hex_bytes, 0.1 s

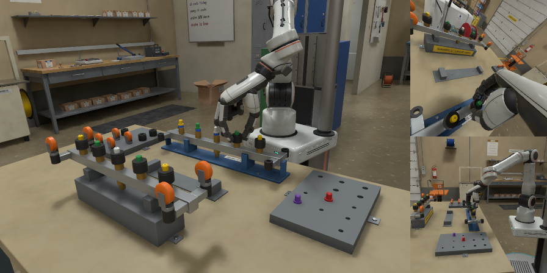R 88 297 843, 0 100 0, -100 0 4, 22, tips 22 47 175, 33 90 177, 9 89 177, -14 60 79, -31 59 72. Base. Camera 402, -2 33 94, 100 5 0

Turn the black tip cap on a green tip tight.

8057FF8047F980899BF2D800800800800800800800800800800800800800800800800800800
